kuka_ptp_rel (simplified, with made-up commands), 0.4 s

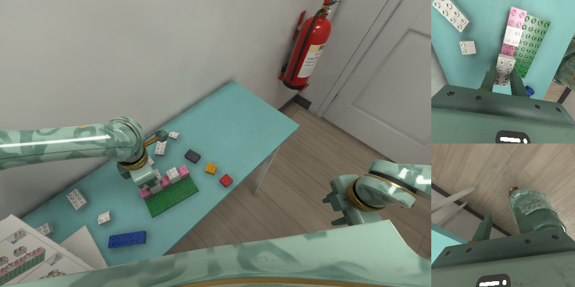R joints 58 86 -107 138 -155 69 -42, 202 -343 71, 1 1 -100, -100 3 -1, 48. L joints 74 38 -102 113 90 -89 40, 368 147 82, 1 1 -100, -91 -40 -1, 30. Torso joints 398. Base. Head -9 57. Camera 115 -11 621, 53 -8 -84, -15 -99 0

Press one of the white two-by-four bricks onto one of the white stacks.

L: PTP_REL {A1 -0.56, A2 -0.32, A3 -0.13, A4 -0.04, A5 -0.76, A6 0.38, A7 0.05}
L: GRIP(0.0)
